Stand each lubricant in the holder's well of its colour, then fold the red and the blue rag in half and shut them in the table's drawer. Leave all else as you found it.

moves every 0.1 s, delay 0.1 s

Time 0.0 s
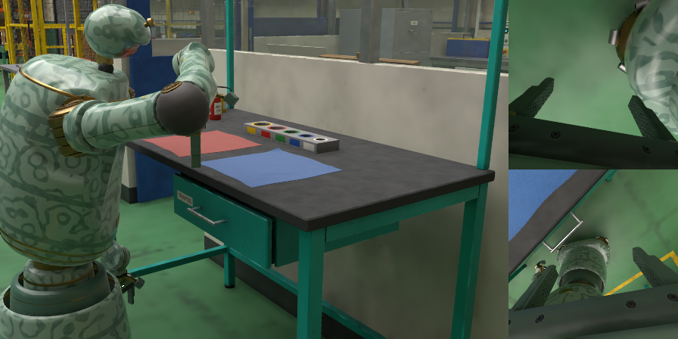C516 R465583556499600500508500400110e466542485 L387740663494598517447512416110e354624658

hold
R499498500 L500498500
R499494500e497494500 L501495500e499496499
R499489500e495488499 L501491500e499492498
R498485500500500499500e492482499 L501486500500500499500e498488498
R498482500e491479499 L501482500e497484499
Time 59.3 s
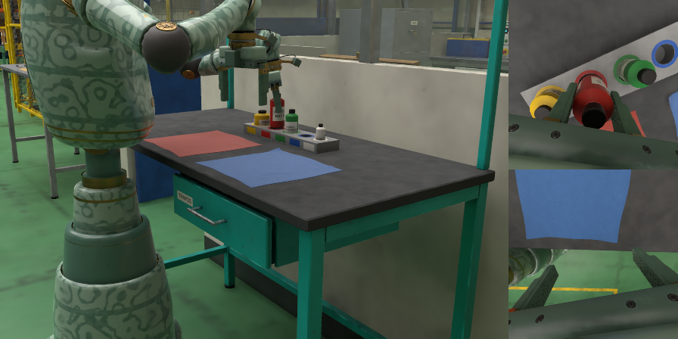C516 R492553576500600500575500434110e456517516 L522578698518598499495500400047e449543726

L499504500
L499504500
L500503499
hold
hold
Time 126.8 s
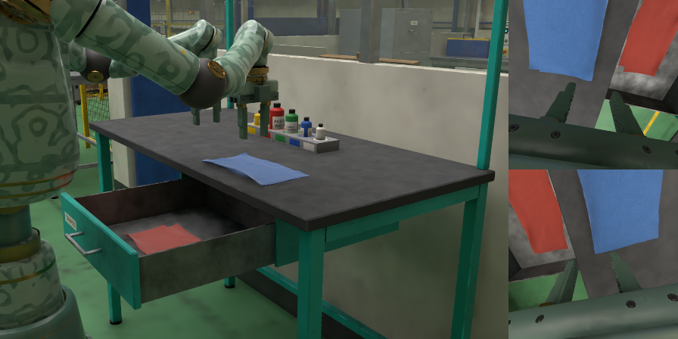C516 R498572566500600500582500557048e473532499 L468572609500600500418500443051e398533611

R500500499
hold
hold
R500505500 L500506499
R500513500 L501513499
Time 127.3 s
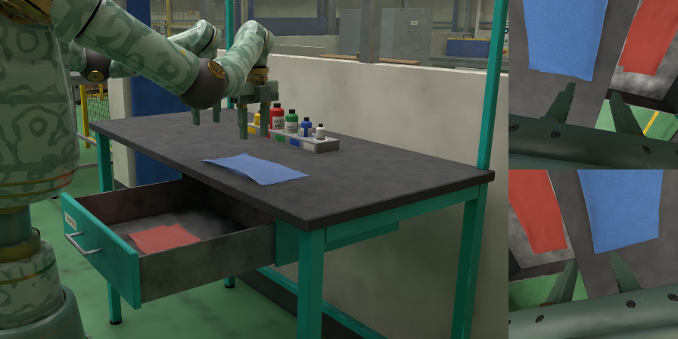C516 R498572565500600500582500557048e473532499 L468572610500600500418500443051e398533611

R501525500 L502525499
R501535500 L503534498
R501540500 L503541498
R501540500 L503540498
R501534500 L501535499
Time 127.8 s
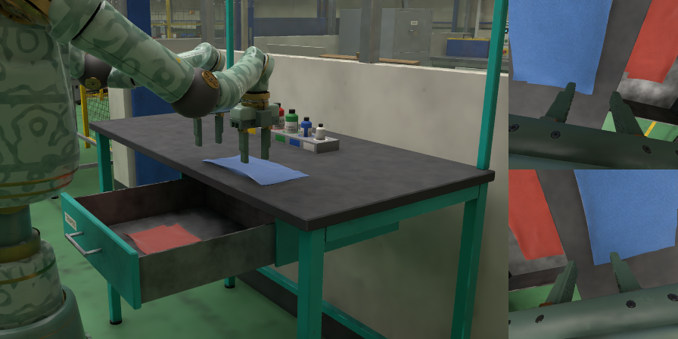C516 R499588566500600500582500557048e470537499 L469588609499600500418499443051e398537607

R500527500 L501527499
R500519500 L500519500
R500513500 L500513499
R500506500 L500507499
R500502500500500500460 L500502499500500499460
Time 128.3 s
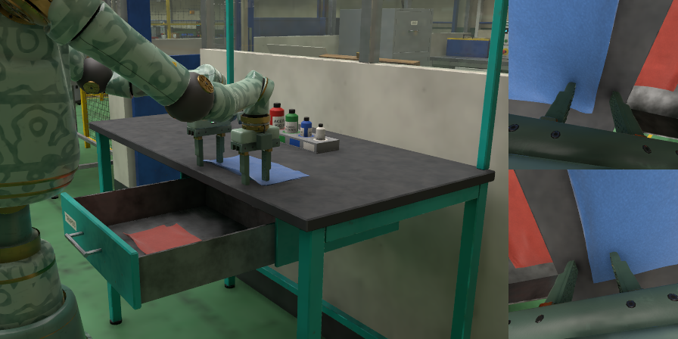C516 R499599566500600500582500557048e467539501 L470599609500600500418500443051e398539603

R500502499500500500460 L499502500500500500460
R500502499500500500472 L499502500500500500460
L498502500500500501481
L499502500
hold
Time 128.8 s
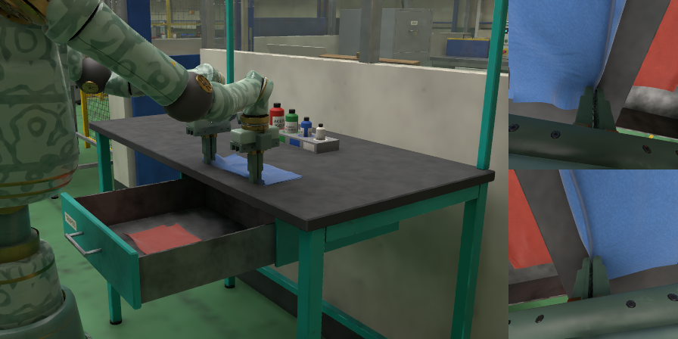C516 R499599566501600501582499557002e467539500 L470599608501600500418501443004e398539603

R500503499
hold
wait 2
R500496499 L499498501
R500487499 L499489501
R500471500 L499474501500500500500
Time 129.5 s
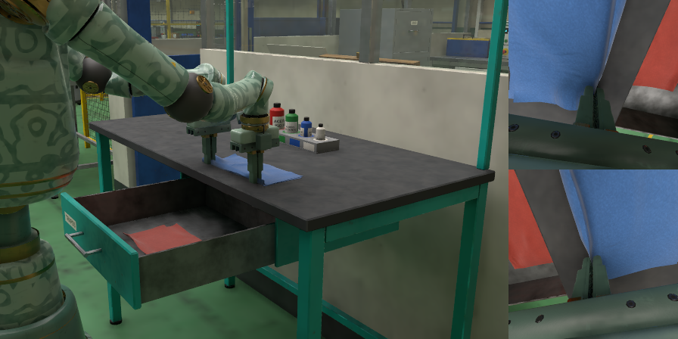C516 R499599566501600501582499557002e467539500 L470598608500600500418500443003e398539604

R500456500 L499458500
R499447499 L499448500
R499446499 L499446500
R499446499 L498445500
R495447498e518476498 L495447498e502475520
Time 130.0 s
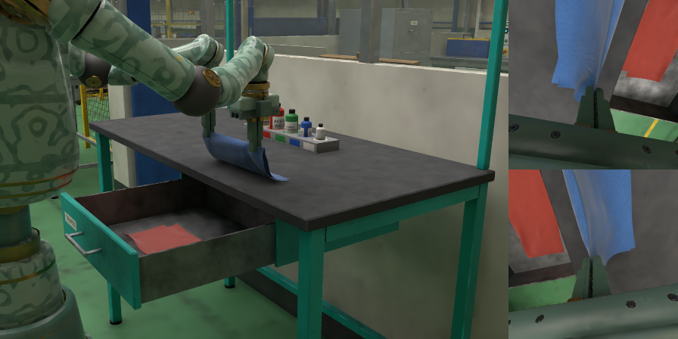C516 R499578566501600501582499557002e472535499 L470578609501600500418501443002e398535608

R481454493e525472486 L482455493e490470534
R467466487500501501500e525474478 L466467488e477473540
R455484483 L454485484
R453501482 L452502483499501501500
R465524486499500501500 L465524487
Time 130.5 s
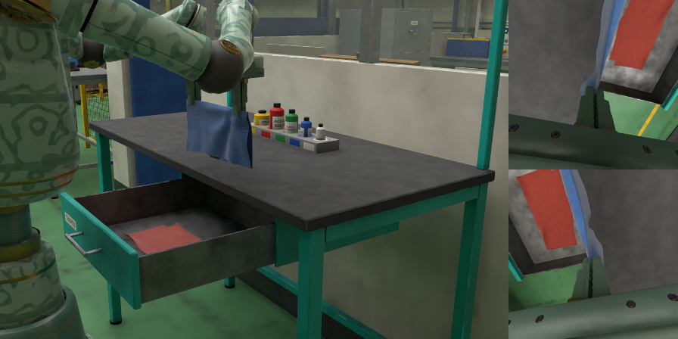C516 R487558561501600501583498556002e482524492 L458558604502600501418502443002e391524623

R480542492e485533490 L481542493e479533492
R492552497500500500500e476541493 L493552497500500500500e484541481
R498553499501500499500e473539494 L498553499501500499500e485539477
R499552499501500497500 L499551499502500498500
R499551498502500496500 L498550499503500496500
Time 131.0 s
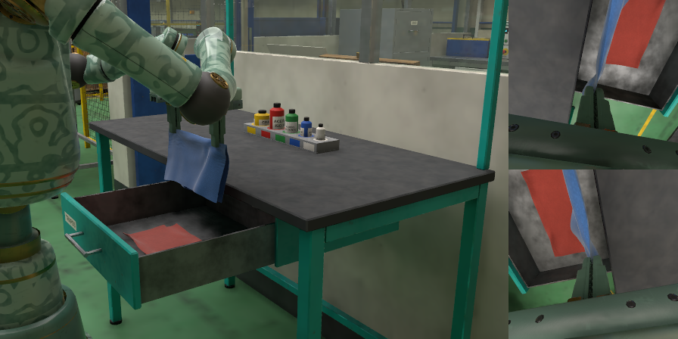C516 R477578558500600501583499556002e474539487 L448579601501600500417501444002e380539620

R498549498504500495500e475527488 L497548498504500494500
R496546497505500493500e477525485 L495546497505500493500e478526480
R491541493506500492500e481521480 L491541494506500492500e475523483
R486537490506500492500 L486537490506500492500
R482532487505500493500 L482531487505500492500
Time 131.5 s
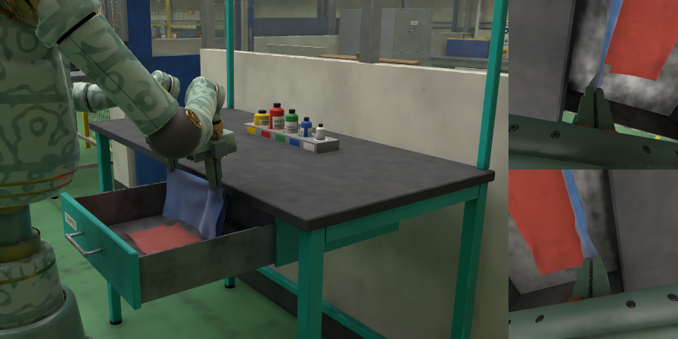C516 R475601557508599506582490556002e462552481 L446601600508599506418510444002e369553610

R479529485504500493500 L479528485504500493500
R478526484504500494500 L478526484504500495500
R478525484504500495500 L477525484504500495500
R478524484504500495500 L477524484504500495500
R477524484504500495500 L477524484503500495500
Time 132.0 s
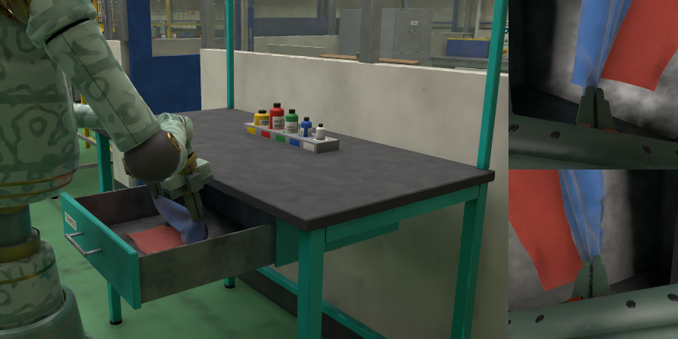C516 R464618549521597514580475554002e454559469 L435618592521597515420526445002e355558606

R477523483503500495500 L477523484503500495500
R477522483503500496500 L477522483503500496500
R478518484502500497500 L477518483503500497500
R478515484502500498500 L478514485502500498500
R481510487 L482510487
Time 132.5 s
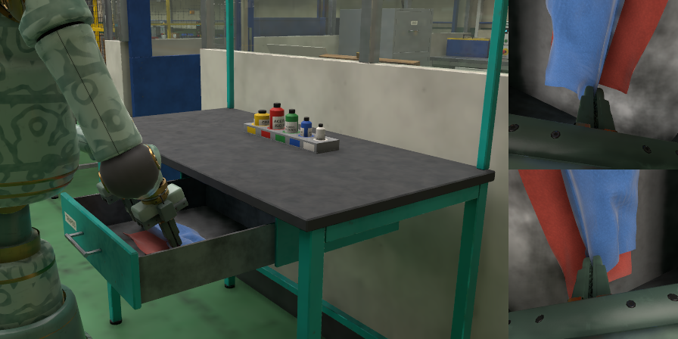C516 R452630541528594519578466552002e446563460 L423630584528594520423535447002e343561602

R485506490500500499516 L486507490500500499516
R492503494 L491503494
R497500497
L500499499
R500499500 L500498499
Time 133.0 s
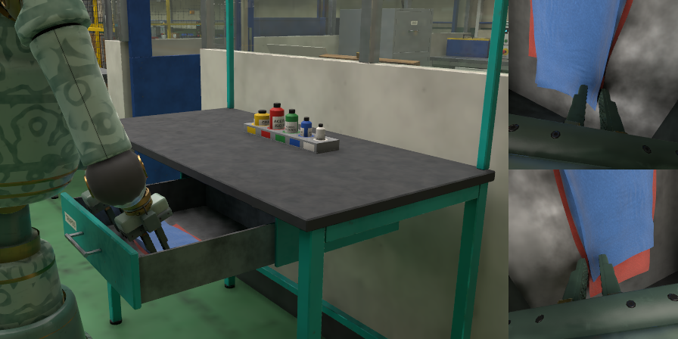C516 R445633537530593520577464552018e442564456 L416633580530593520423536447018e338561600

R499494500500500501500 L499492499499500502500
R499487499499500503500 L497485500498500503500
R500478499497500504503 L491474501498500504500
R502470501495500506509 L483466502497500504500
R507463504495500507500e509497508 L474462506
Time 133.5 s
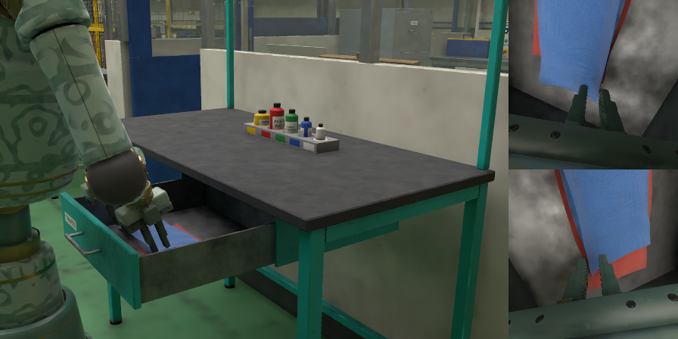C516 R445628536527595518578468553021e443563456 L415627580527595518422532447018e337560601

R512460507494500508508 L466463510
R517458508494500508500 L460465510501500500500
R518458509494500508508 L457468506
R520459510494500508500 L454475496
R521459511495500507509 L452484486
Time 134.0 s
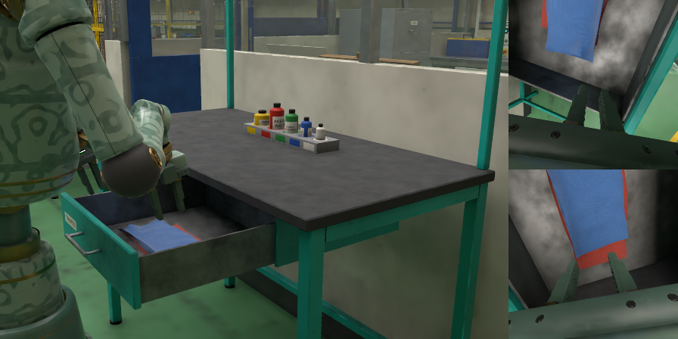C516 R452607539513599509582484556043e448562462 L397608584525595517421531446018e320550610

R522459511496500506500 L453493477
R522460512496500505508e536476524 L456501473
R523461513497500504500e549464521 L467515477
R525461512497500504507e549458517 L480528485500500500500
R525464511e539460514 L492535494
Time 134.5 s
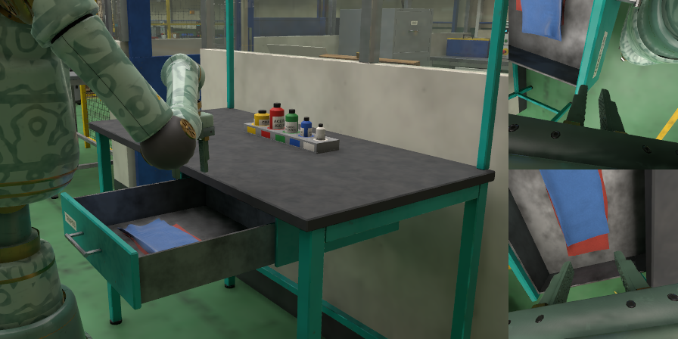C516 R463586545503600502582496557060e464552474 L375606574525595517421531446018e305542609

R522468510499500502503e530464511 L499534499
R516477508e520474508 L502528501
R510486505 L501520501
R505494502 L501510500
hold
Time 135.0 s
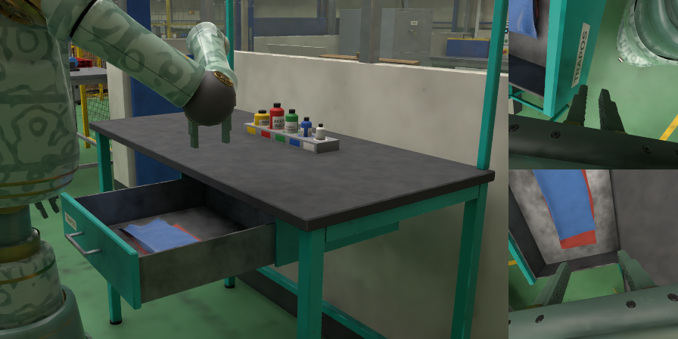C516 R474572550500600500583500556070e478536480 L373622573525595517421531447018e307545607

hold
R499500500
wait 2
L505500505501500499500
L512499510502500497500e507501505
L521499516503500496500
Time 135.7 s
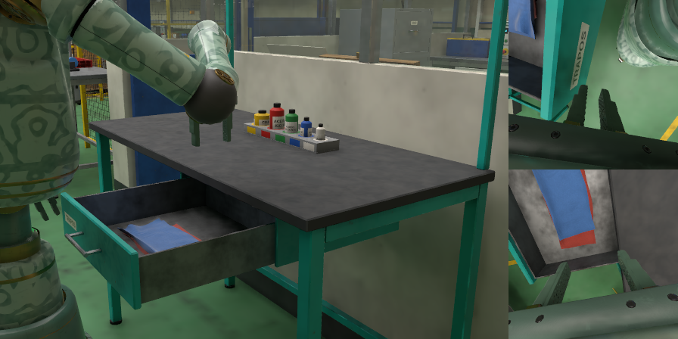C516 R474572550500600500583500556070e478536480 L374623573526595518421531447018e307545607

L528499520504500494500
L540500529507500490500
L548499535509500488500
L552498538510500487500
L552497539510499486500
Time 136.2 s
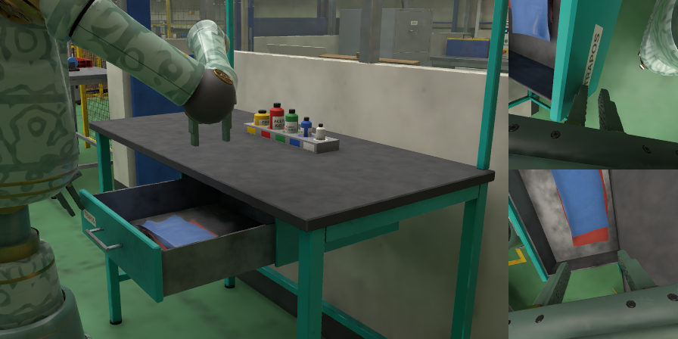C516 R474572550500600500583500556070e478536480 L389623584537589525426545450017e314548609

L552497539510499485500e523508504
L552496539511499485500e525508504
L551495538511499486500
L550494537510499487500
L546494535508499489500
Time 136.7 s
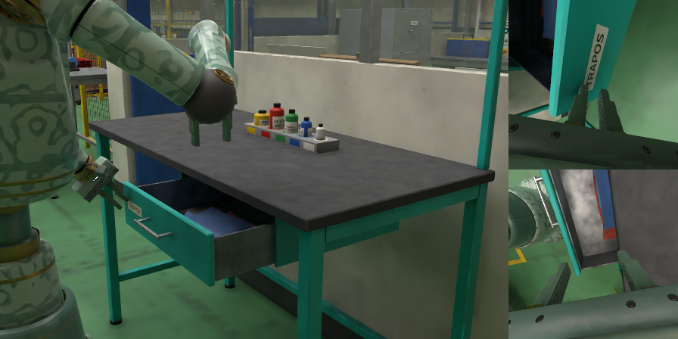C516 R474572550500600500583500556070e478536480 L415624601556574538439568459016e326552610

L542494532505499492500
L537494528
L533495525502499497500
L529495522
L525495520e520499507
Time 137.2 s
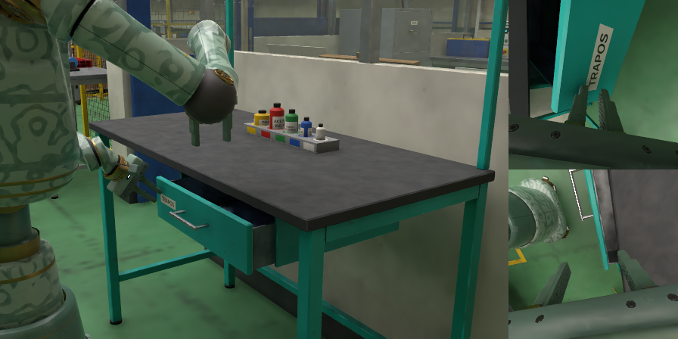C516 R474572550500600500583500556070e478536480 L434623614563565542446576463017e338555611

L519495516
L515496513
R500499500 L512496511
L510496509
L506497506
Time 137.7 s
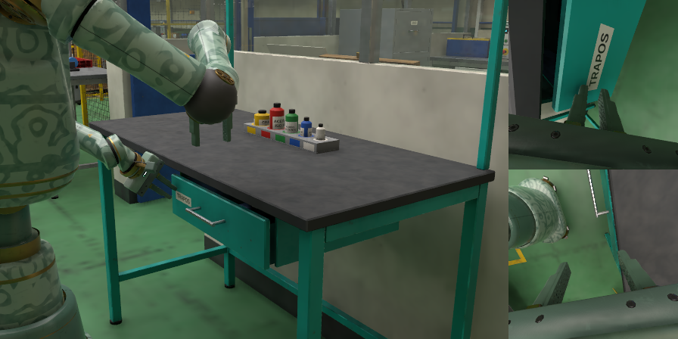C516 R474572550500600500583500556070e478536480 L443623620563565542446576464017e345555613

L504497504
L499495501
L493493497501500499506
L482489488
L473485480500500501525
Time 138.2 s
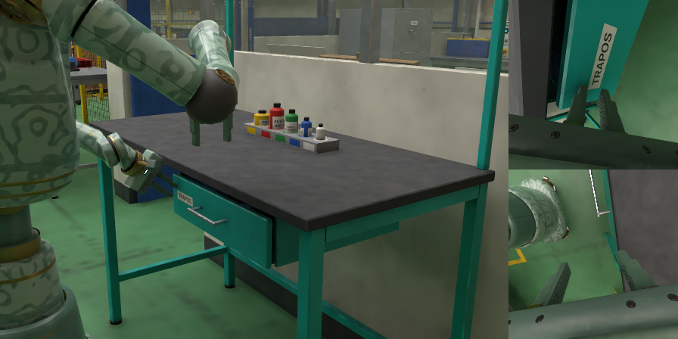C516 R474572550500600500583500556070e478536480 L442621620564564543447577464023e344554613

L470479479498499502500
L473475481497499504512
L480478486498500504500
L487485490498500503500
L494492495
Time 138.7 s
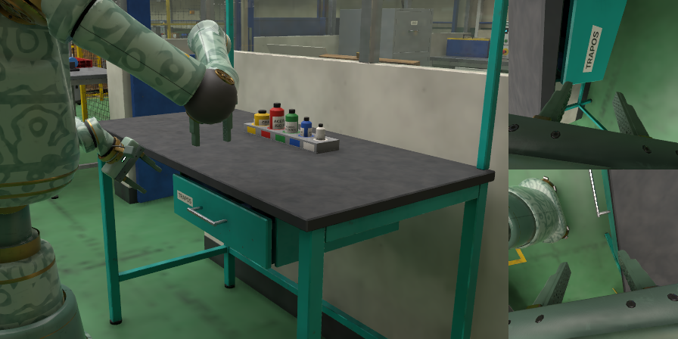C516 R474572550500600500583500556070e478536480 L429611611561568541444573462060e332551615

hold
hold
L500500500
hold
hold
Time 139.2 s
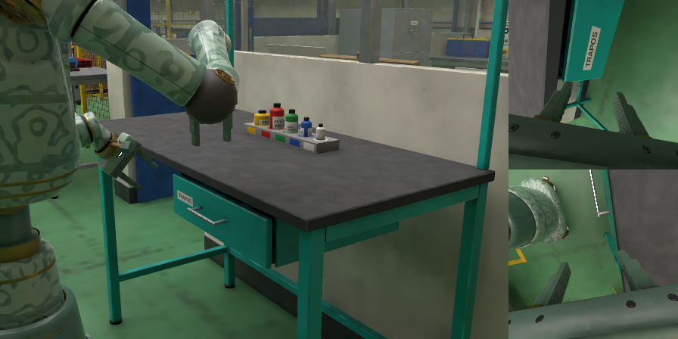C516 R474572550500600500583500556070e478536480 L428609610560569541443572461060e331551615

hold
hold
hold
hold
hold
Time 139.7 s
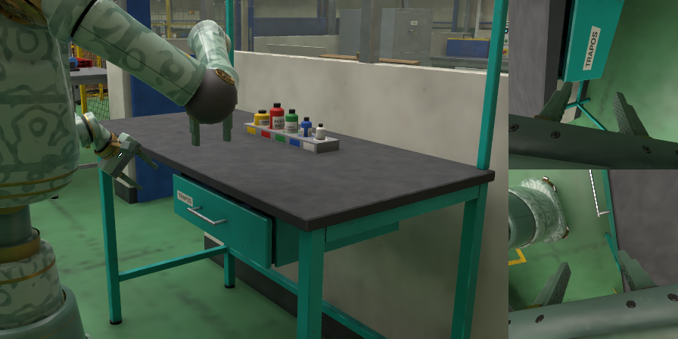C516 R474572550500600500583500556070e478536480 L428609610560569541443572461060e331551615

done
